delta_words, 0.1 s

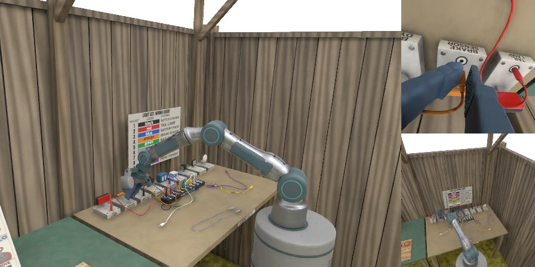R -343 712 1477, -41 91 7, -56 -19 -81, 10. Base. Camera 1619, 1 23 97, 100 -5 0

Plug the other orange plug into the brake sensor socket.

R right 2 down 6 near 1 close 4 B500500500
